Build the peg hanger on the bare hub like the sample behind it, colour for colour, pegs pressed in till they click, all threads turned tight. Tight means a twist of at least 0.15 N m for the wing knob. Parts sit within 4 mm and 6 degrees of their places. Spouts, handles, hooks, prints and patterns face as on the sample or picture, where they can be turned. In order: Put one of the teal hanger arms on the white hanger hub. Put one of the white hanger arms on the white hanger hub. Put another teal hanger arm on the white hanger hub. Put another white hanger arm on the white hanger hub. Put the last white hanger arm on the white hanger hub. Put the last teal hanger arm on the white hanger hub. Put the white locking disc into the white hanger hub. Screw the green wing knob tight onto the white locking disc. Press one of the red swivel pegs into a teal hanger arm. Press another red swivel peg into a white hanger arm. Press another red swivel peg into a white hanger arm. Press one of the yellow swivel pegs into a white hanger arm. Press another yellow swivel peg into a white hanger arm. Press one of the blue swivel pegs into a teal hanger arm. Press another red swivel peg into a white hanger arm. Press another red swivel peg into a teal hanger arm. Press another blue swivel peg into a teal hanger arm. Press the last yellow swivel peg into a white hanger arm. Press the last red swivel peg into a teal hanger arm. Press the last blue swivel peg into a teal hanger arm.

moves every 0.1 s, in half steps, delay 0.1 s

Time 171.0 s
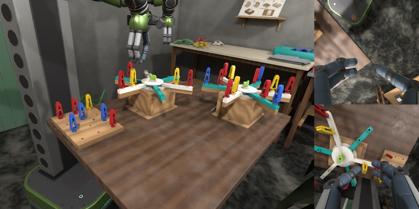C525 R486534416500600500463500407024t500479645i512520646m488520646e393476411 L516535532500600500499500600038t500528630i512473631m488474631e430476509

R359530457500448500500t500499500
R359534457500448500500
R362542459498448502500
R366554460498450502500
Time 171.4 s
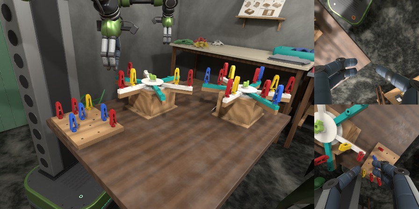C525 R464538409501600500490500400026t500478646i512521646m488520646e379475414 L516535532500600500499500600038t500528630i512473631m488474631e430475509

R375572462498452502500
R390590467500458502500
R415608476500468502500
R441616484500478502500
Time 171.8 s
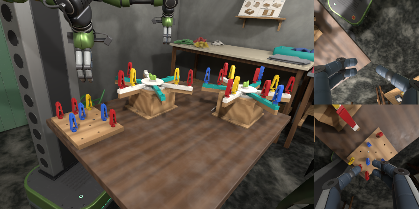C525 R445548403500600500516500401026t500478646i512521646m488520646e371474420 L515535532500600500499500600038t500528630i512473631m488474631e430476509

R465610491
R485598495
R493580497
R496560501
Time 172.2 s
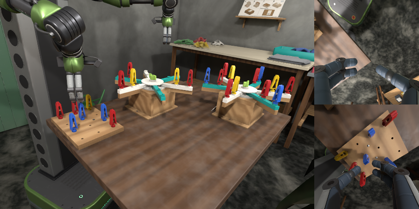C525 R437566401499600500525501403026t500478646i512521646m488520646e373474420 L516535532500600500499500600038t500528630i512473631m488474631e430476509

R498536500
hold
hold
hold
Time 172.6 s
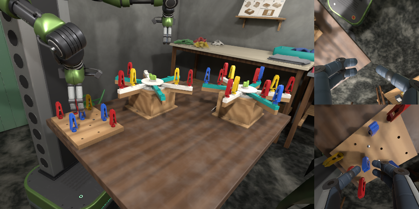C525 R437573401499600500526500403026t500478646i512521646m488520646e376475419 L516535532500600500499500600038t500528630i512473631m488474631e430476509

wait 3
R500500500
hold
R500500502
hold
hold
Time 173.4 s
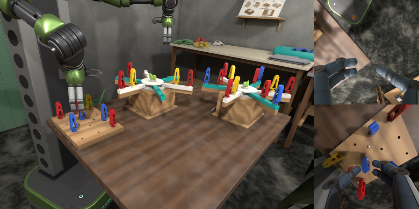C525 R437574401499600500526500403026t500478646i512521646m488520646e376475419 L516535532500600500499500600038t500528630i512473631m488474631e430476509

hold
Rt500502500i500499500m500499500
R498502500t500505500i500495500m500496500
Rt500505500
Rt500505500i500495500m500495500
Rt500505500i500495500m500495500
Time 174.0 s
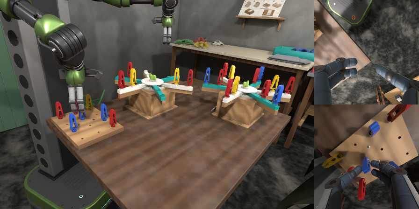C525 R437574401499600500526500403018t500482646i512517646m488517646e376475418 L516535532500600500499500600038t500528630i512473631m488474631e430476509

Rt500505500i500495500m500495500
Rt500505500i500495500m500495500
R500496500t500505500i500495500m500495500
R500484500t500500499i500500499m500495500
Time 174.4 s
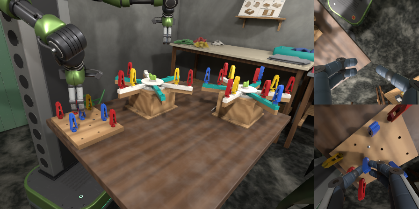C525 R437574401499600500526500403008t500487646i512513647m488511647e376475418 L516535532500600500499500600038t500528630i512473631m488474631e430476509

R500468502t500499499i500500499m500495500
R506448517500510498500m500495500
R514432536498520498500t500504499i500497499m500499499
R525430556497534497500t500508497i500494498m500498498
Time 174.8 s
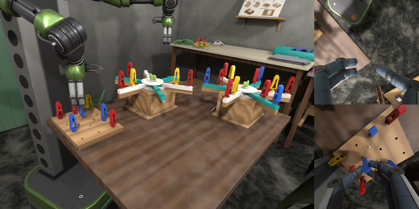C525 R438569402499600500523500403006t500487645i512513647m488506647e374475419 L516535532500600500499500600038t500528630i512473631m488474631e430476509

R534434570497544497500t500511496i500491497m500495497
R537440582497550497500i500490496
R539444586498554498500i500489496
R540446587498554498500i500488496
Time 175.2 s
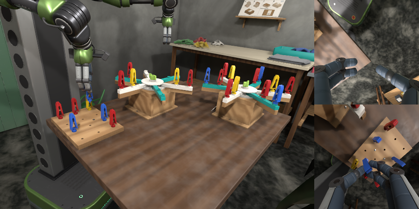C525 R443559413500600497501497400000t500491644i512513647m488502644e366473419 L515535533500600500499500600038t500528630i512473631m488474631e430476509

R540446587498554498500
R542446589497554497500
R542446589497554497500
R542446589497554497500
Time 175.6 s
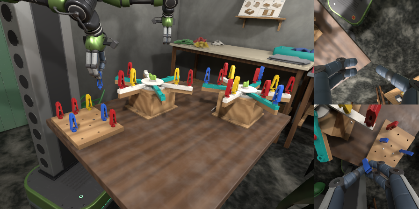C525 R450550426500600494473494404000t500491644i512513647m488502644e362472412 L516535532500600500499500600038t500528630i512473631m488474631e430476509

R543446591498554498500
R543446591498556498500
R543448591500556498500
R540462587500552498500
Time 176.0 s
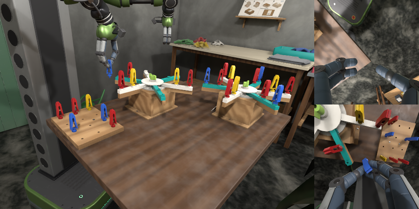C525 R457542439498600492446492416000t500491644i512513647m488502644e366473405 L515535532500600500499500600038t500528630i512473631m488474631e430476509

R536480580500548498500
R526508560500536500500
R514528538500524500500i500487495
R506528519
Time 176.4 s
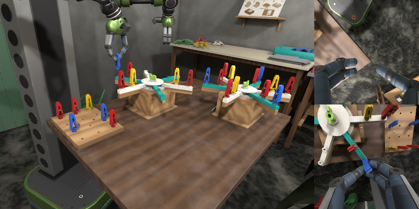C525 R462540451497600492428492431000t500491644i512513647m488502644e374475403 L516535533500600500499500600038t500528630i512473631m488474631e430476509

hold
hold
hold
hold
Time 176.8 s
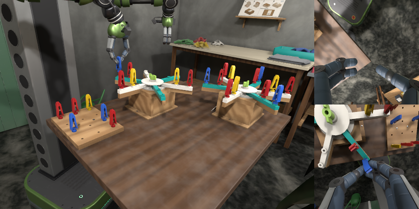C525 R463543452496600492425492434000t500491644i512513647m488502644e377475404 L516535532500600500499500600038t500528630i512473631m488474631e430476509

R496506499494500501500
R496510499490500502500
R496514501490502502500
R498514500
R498514500
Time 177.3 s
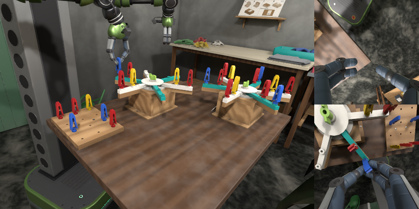C525 R463544452496599488425489434000t500491644i512513647m488502644e378475404 L516535533500600500499500600038t500528630i512473631m488474631e430476509

R498512500
R498510498t500506498i500487494
hold
R498504498
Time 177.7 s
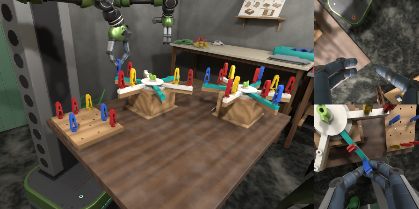C525 R463546452495599487425488435000t500491644i512513647m488502644e379475405 L516535533500600500499500600038t500528630i512473631m488474631e430475509

hold
hold
R498504500t500516492i500480491m500492496
R498506500t500528482i500470483m500483489
R498510500t500533476i500465479m500478485
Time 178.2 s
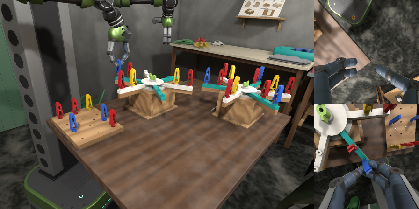C525 R463546452495599487425488435000t500491644i512512646m488501643e379475405 L516535533500600500499500600038t500528630i512473631m488474631e430476509

R498514500t500532478
R496520499t500530480i500464478m500483489
R496524499
R494526499
